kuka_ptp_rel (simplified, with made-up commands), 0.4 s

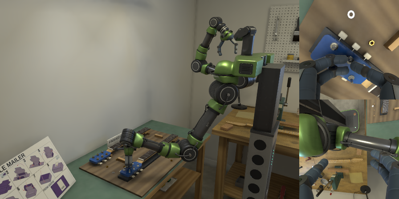R joints 14 93 114 9 104 -9, 222 -272 1548, -17 4 -98, 99 0 -17, 90, tips 0 -54 146, 12 53 147, -12 53 147. L joints 41 22 90 47 -110 102, 513 489 923, 4 -5 -100, 58 -81 6, 3, tips 0 11 130, 12 -11 131, -12 -7 130. Torso joints 636. Base. Camera -280 1441 1672, 54 -79 -27, -82 -57 1

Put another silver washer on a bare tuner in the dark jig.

R: PTP_REL {A1 -0.06, A2 0.00, A3 -0.01, A4 -0.04, A5 0.00, A6 0.04}
R: GRIP(90.1)
L: PTP_REL {A1 0.01, A2 -0.41, A3 -0.96, A4 -0.34, A5 0.93, A6 -1.06}
L: GRIP(0.0)
